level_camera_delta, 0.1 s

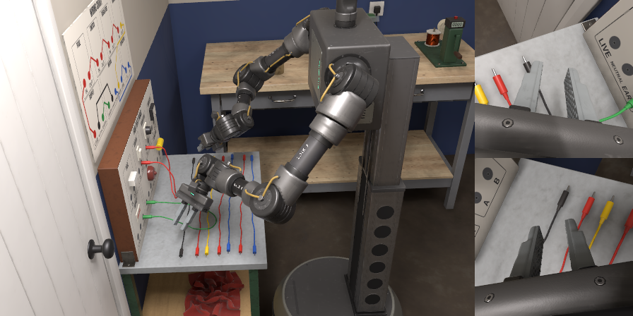R -184 1012 1647, -51 71 49, 79 16 59, 27. L -236 1025 1202, -52 70 -48, -79 -17 60, 27. Base. Camera 1128, -3 54 84, 100 5 0

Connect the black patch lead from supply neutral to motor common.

R470518540506512493500 L501524498494488493500 B500500500
